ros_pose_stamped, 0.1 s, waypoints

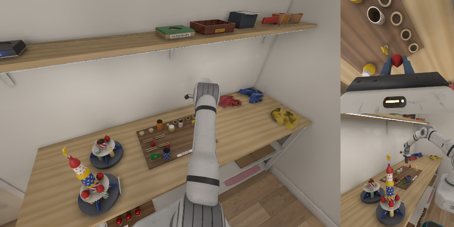R 642 -398 877, 0 0 -100, 86 -51 0, 30. Camera 0 114 1586, 68 -31 -66, -42 -91 0
pose: {position: {x: 0.6424, y: -0.3983, z: 0.8772}, orientation: {x: -0.869, y: -0.495, z: 0.001, w: 0.001}}
gripper: {position: 0.0301}

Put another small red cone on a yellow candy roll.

pose: {position: {x: 0.6403, y: -0.3615, z: 0.8855}, orientation: {x: -0.866, y: -0.501, z: 0.002, w: 0.003}}
gripper: {position: 0.0243}
